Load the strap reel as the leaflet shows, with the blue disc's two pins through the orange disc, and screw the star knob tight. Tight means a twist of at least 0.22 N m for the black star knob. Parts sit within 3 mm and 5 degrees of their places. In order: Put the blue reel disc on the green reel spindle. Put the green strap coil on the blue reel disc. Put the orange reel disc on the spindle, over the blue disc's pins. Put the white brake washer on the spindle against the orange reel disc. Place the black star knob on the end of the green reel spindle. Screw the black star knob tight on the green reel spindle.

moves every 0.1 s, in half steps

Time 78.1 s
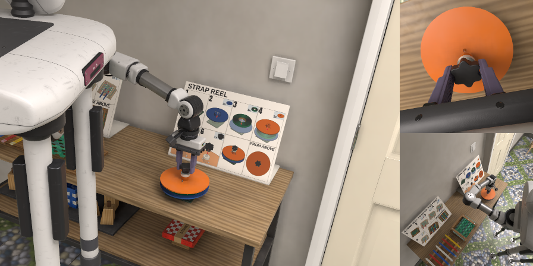C526 R506696572500600500416500554039e428616614

R500500500503620499500
R500500500501620498500
R500500500501620498500
R500500500503620499500
R502500501501620498500
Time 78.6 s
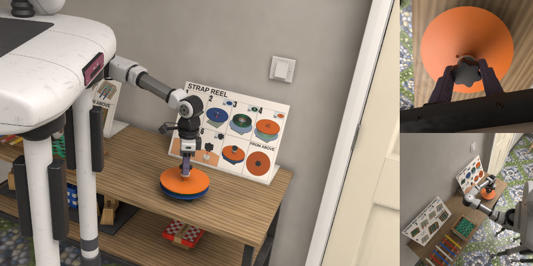C526 R505696572499600500496500600039e428619615

R502500501501620498500
R502500501501620498500
R502500501501618498500
R502500501502618496500
R502500501502620496500
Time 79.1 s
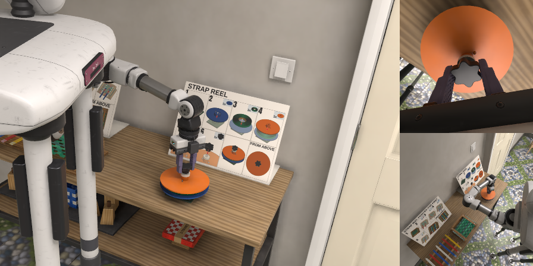C526 R506696573499600500590501543039e427623615

R500500500502620496500
R501500498501620498500
R501500498501620498500
R501500498501620498500
R501500498501620498500
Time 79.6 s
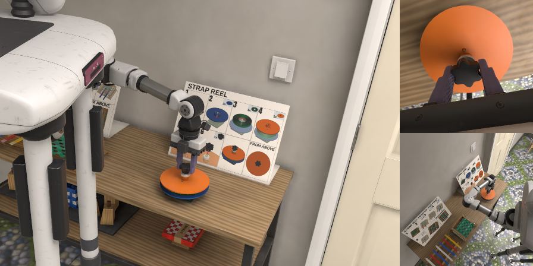C526 R506696573499600500581501442039e428625615

R501500498499620497500
R501500498499618497500
R500500500499616497500
R500500500499604497500
R500500500499584497515
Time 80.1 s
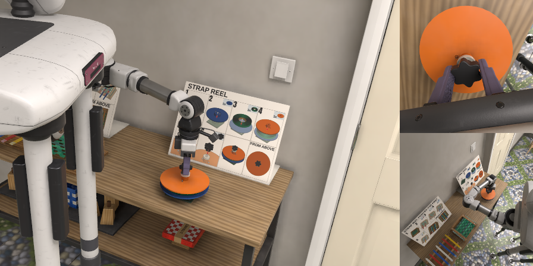C526 R506696572499600500493500400039e428626615

R500500500499548497500
R500500500499518497500
hold
hold
hold
